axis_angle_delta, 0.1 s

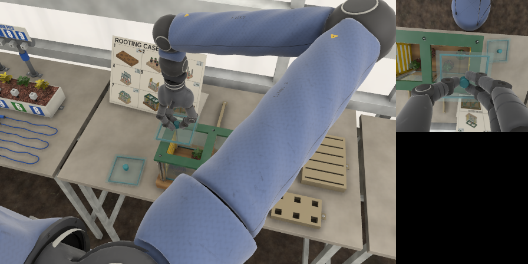R 677 -81 264, 1 1 -100, -3 100 1, 9, tips 0 -15 176, 15 16 178, -15 17 178. Base. Camera 31 -343 1111, 59 17 -79, 27 -96 -1

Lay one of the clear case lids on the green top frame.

position: -1.4 -3.2 -0.7; rotation: 0.07 1.00 -0.02 0.4; gripper: 0.0; thumb: 0.0 1.3 -0.5; index: 0.0 -1.1 -0.4; middle: 0.0 -1.0 -0.4
base: 0.0 0.0 0.0
